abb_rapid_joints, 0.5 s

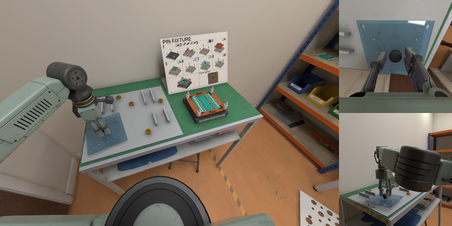R joints -88 99 77 116 77 97 45, 598 204 62, 0 0 -100, -96 -26 0, 46. Torso joints 555. Base. Camera 233 -15 502, 66 -13 -74, -19 -98 0
MoveAbsJ [-88.1,98.6,77.4,116.4,76.6,97.1,44.6], vmax, fine, tool0;
g_MoveTo 45.8;
Set_torso [554.8];
Set_base [0.0,0.0,0.0];

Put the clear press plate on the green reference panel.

MoveAbsJ [-88.1,98.4,77.6,116.4,76.7,97.0,44.6], vmax, fine, tool0;
g_MoveTo 5.7;
